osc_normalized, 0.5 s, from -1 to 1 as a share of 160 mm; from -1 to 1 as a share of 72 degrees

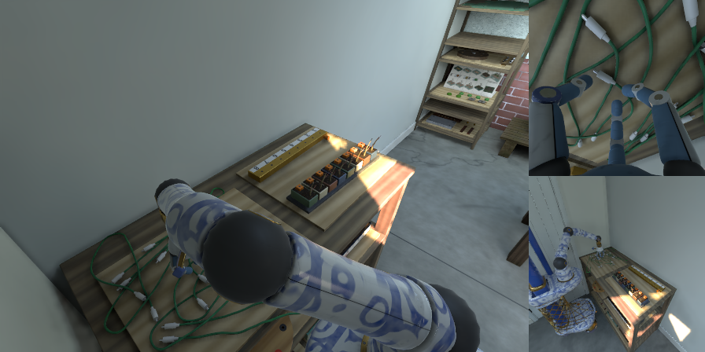R 542 148 893, 1 0 -100, 96 27 1, 39, tips 0 -47 147, 15 9 147, -15 9 147. Base. Camera 97 315 1537, 56 -54 -63, -71 -70 -3

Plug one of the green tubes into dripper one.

[0.012, 0.028, -0.094, -0.006, 0.033, -0.069, 0.46, 0.000, 0.000, 0.000, 0.000, 0.000, 0.000, 0.000, 0.000, 0.000, 0.000, 0.000, 0.000]
